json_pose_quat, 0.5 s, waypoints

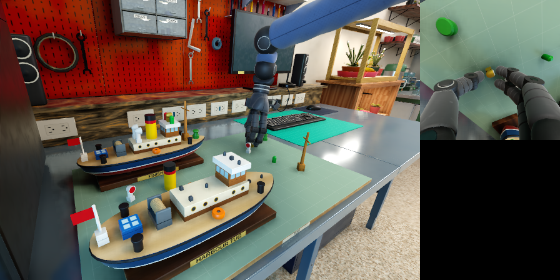R 876 -415 891, -9 20 -98, -92 35 16, 22, tips 0 -23 177, 15 21 178, -15 21 178. Camera 300 76 1174, 82 -44 -36, -47 -88 3
{"arm": {"position": [0.876, -0.415, 0.891], "rotation": [0.018, -0.561, 0.820, 0.110], "gripper": 0.022, "thumb": [0.000, -0.023, 0.177], "index": [0.015, 0.021, 0.178], "middle": [-0.015, 0.021, 0.178]}}

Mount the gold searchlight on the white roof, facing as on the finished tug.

{"arm": {"position": [0.876, -0.415, 0.892], "rotation": [0.018, -0.561, 0.820, 0.109], "gripper": 0.011, "thumb": [0.000, -0.016, 0.177], "index": [0.015, 0.016, 0.178], "middle": [-0.015, 0.017, 0.179]}}
